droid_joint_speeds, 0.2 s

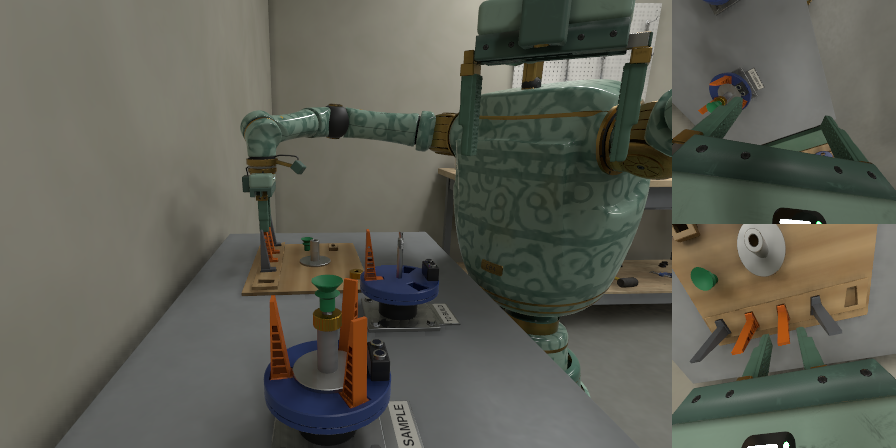R joints 109 40 -104 77 -113 102 -153, 588 -282 107, -1 0 -100, 40 92 0, 36. L joints 140 48 -113 77 161 -130 103, 525 354 313, 0 0 -100, -48 88 0, 110. Torso joints 277. Base. Camera 854 599 330, -44 -86 -24, -89 46 0

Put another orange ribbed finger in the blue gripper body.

[-0.22, 0.00, 0.01, 0.00, -0.03, -0.23, 0.12, 0.68, 0.00, 0.00, 0.00, 0.00, 0.00, 0.00, 0.00, 0.00, 0.000, 0.000, 0.000, 0.00]
